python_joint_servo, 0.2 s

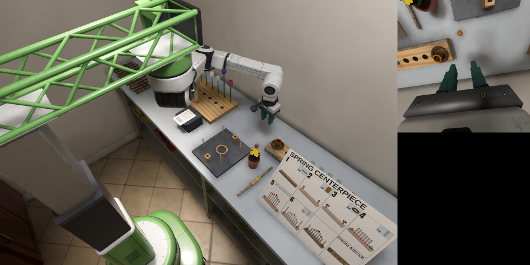R joints -44 75 101 102 -69 -80 -61, 765 -79 177, 8 0 -100, 0 100 0, 33. Torso joints 602. Base. Camera 50 -551 1057, 35 55 -76, 79 -61 -8
arm.servo_j([-0.759, 1.309, 1.769, 1.775, -1.200, -1.394, -1.071])
arm.gripper.move(0.033)
torso.move(0.602)
base.move(0.000, 0.000, 0.000)

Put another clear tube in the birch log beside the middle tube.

arm.servo_j([-0.872, 1.311, 1.807, 1.781, -1.196, -1.357, -0.977])
